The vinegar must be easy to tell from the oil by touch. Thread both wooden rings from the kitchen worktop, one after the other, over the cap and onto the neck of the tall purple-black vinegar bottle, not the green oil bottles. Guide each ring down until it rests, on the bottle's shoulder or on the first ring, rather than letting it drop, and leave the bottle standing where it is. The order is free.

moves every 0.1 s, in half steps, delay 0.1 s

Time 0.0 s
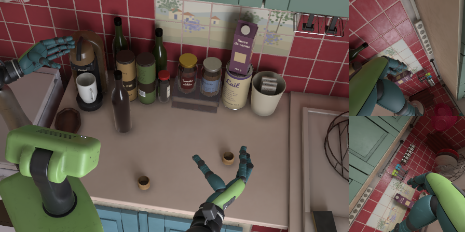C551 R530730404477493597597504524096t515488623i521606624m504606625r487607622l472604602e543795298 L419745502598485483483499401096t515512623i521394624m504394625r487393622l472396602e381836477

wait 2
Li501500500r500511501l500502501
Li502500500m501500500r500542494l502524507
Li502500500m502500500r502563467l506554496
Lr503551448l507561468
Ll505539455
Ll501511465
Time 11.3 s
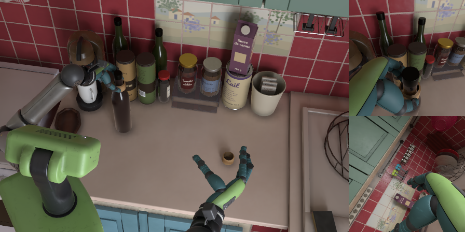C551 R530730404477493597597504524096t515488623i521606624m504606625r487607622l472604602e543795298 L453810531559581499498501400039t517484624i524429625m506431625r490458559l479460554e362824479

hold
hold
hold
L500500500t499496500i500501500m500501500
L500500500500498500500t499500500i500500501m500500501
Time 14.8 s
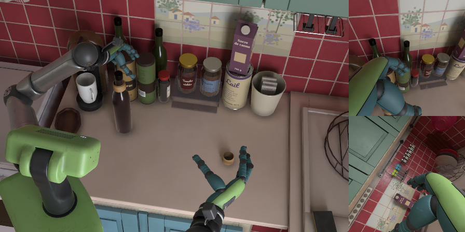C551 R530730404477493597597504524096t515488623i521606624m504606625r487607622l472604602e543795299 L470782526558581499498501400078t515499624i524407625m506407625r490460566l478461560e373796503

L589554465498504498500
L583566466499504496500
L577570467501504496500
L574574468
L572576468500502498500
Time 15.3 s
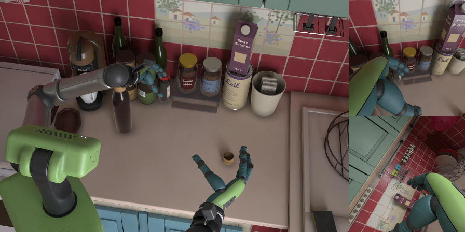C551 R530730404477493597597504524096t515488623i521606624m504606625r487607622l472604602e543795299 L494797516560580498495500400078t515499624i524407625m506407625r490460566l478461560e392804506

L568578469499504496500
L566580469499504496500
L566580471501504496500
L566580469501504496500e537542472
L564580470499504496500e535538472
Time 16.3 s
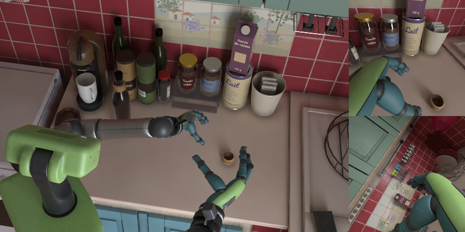C551 R530730404477493597597504524096t515488623i521606624m504606625r487607622l472604602e543795299 L532840499565575492488500401078t515499624i524407625m506407625r490460566l478461560e415829490

L551568484499504496500
L536554492
L519534497500502498500
L506512499
hold
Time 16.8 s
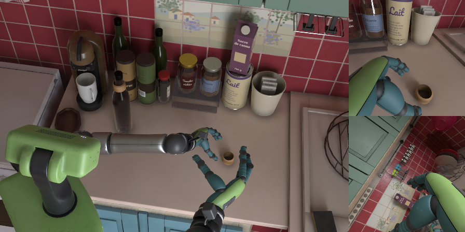C551 R530730404477493597597504524096t515488623i521606624m504606625r487607622l472604602e543795299 L544856495567573489484500401078t515499624i524407625m506407625r490460566l478461560e423834483

hold
hold
L514514498t500499500i500501500m500501500
L529530495t500495500i500505500m500505500
L540540493
L542544491t500496500i500505500m500505500
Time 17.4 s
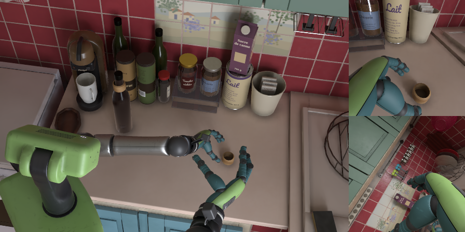C551 R530730404477493597597504524096t515488623i521606624m504606625r487607622l472604602e543795298 L547859494567573489484500401075t515498625i524408625m506408625r490460566l478461560e425835481

L536534494t500496500i500505500m500505500
L525524494t500496500i500505500m500505500e524498490
L511512496t500496500i500505500m500505500
L502504498t500496500i500505500m500505500
L500500502t500496500i500505500m500505500
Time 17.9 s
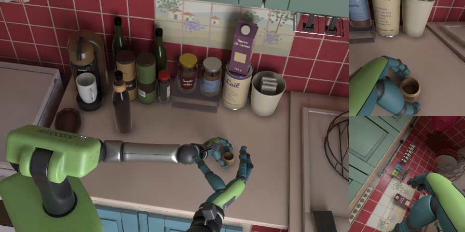C551 R530730404477493597597504524096t515488623i521606624m504606625r487607622l472604602e543795299 L555867493568573489484500401060t515492624i524416625m506416626r490460566l478461560e433836476

Lt500496500i500505500m500505500
Lt500496500i500505500m500505500
Lt500496500i500505500m500505500
L500500500t500496500i500505500m500505500
Lt500496500i500505500m501505500
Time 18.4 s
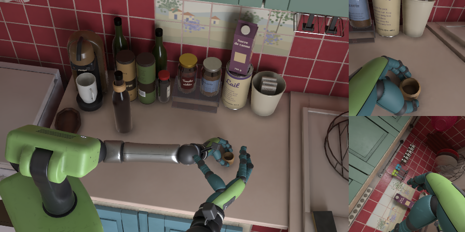C551 R530730404477493597597504524096t515488623i521606624m504606625r487607622l472604602e543795298 L555867493568573489484500401047t515486624i524424625m506424626r490460566l478461560e433836476

Lt500496500i500505500m501505500
Lt500499500i500502500m500505500
Lm500501500
Lt500494499i500503499m500502499r500500499l500500499
Lt500489498i499504499m500503498r500500497l500500497
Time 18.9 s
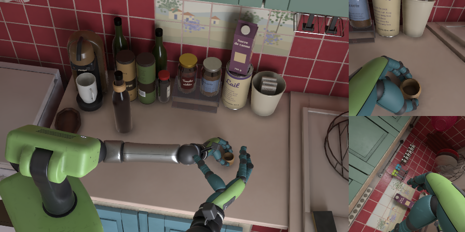C551 R530730404477493597597504524096t515488623i521606624m504606625r487607622l472604602e543795298 L555867493568573489484500401041t515484625i524428626m506429626r490460566l478461560e433836476

Lt500486498i499506499m500505498l501500497
L500496500t501489498r500500497
L496478501t501491499i500505499r500500497l501499498
L489454506500498500500t501492499m499504499l501499498
L471434513500496500500t501493499i500504499r500500497l500500498
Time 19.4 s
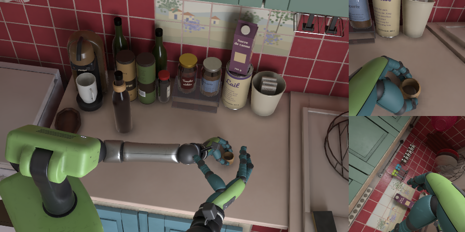C551 R530730404477493597597504524096t515488623i521606624m504606625r487607622l472604602e543795298 L555865493568573489484500401038t515482624i524429625m507429625r490460563l479460557e432836477

L454422519500496500500r500500497l500500498e463484536
L439422524t501493499m500503499l500500498e452480543
L431424525500498500500t501494499r500499498l500499498e447480540
L428426520500496500500e445478537
L426426518i499503500r500498499
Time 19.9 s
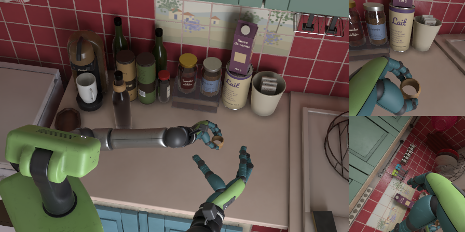C551 R530730404477493597597504524096t515488623i521606624m504606625r487607622l472604602e543795298 L541845498568573491487500401039t515483624i524429625m506429625r490460559l479460553e422832486

L426426518498498500500t500494500
L424424517498498500500m500502500
L426426516500498500500l500500501
L426426516r500500501e446458533
L426424516500498500500e444452533
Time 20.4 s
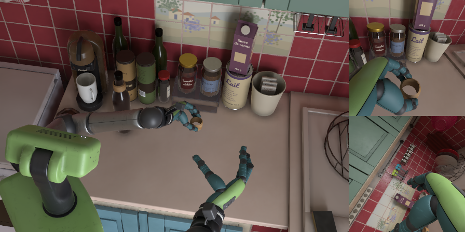C551 R530730404477493597597504524096t515488623i521606624m504606625r487607622l472604602e543795298 L521825503568573493490500401039t515483625i523429626m506429625r490458558l478459553e407824495

L425424513e444450529
L425426513e441448524
L424426515e437444522
L422426515500498500500e434440519
L422428515
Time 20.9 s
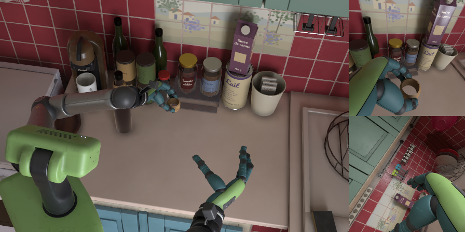C551 R530730404477493597597504524096t515488623i521606624m504606625r487607622l472604602e543795298 L500804507568573494491500400039t515483625i523429626m506429626r490458559l478459553e390810502

L422430517498498500500
L420432517e424446493
L418436516e446490481
L415440520e470528475
L410448527500498500500
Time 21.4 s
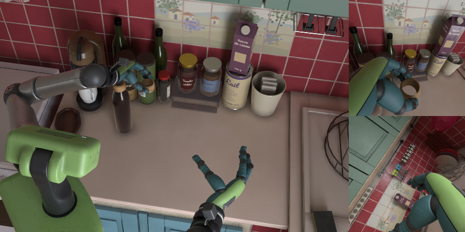C551 R530730403477493597597504524096t515488623i521606624m504606625r487607622l472604602e543795298 L478786512568573495493500400039t515483625i523429626m506429626r490458559l478459553e372798502

L407458533
L404474538500496500500
L405494545
L413518548500496500500
L421536547500494500500
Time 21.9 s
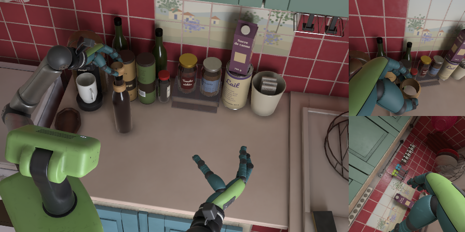C551 R530730404477493597597504524096t515488623i521606624m504606625r487607622l472604602e543795298 L452776521569573496494500400039t515483625i523429626m506429626r490458559l478459553e369812493

L436540542
L456532529500496502500
L479520515500496502500
hold
L500500502
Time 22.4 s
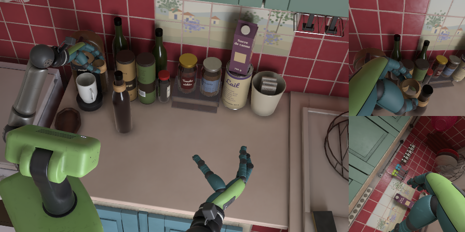C551 R530730404477493597597504524096t515488623i521606624m504606625r487607622l472604602e543795298 L438784530568573499498500400039t515483625i523429626m506429626r490458559l478459553e369824483

hold
L504500501
L518500499
L535500500
L544500502
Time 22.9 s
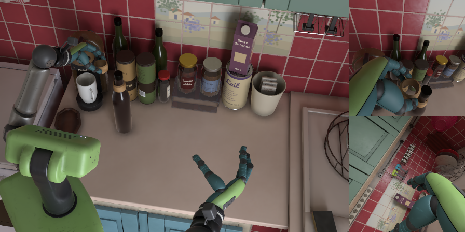C551 R530730404477493597597504524096t515488623i521606624m504606625r487607622l472604602e543795299 L440784530568573499498500400039t515483625i523429626m506429626r490458559l478459553e369824484

L544500504
L538502502
L534506502
L528514501e497492504
L522522502
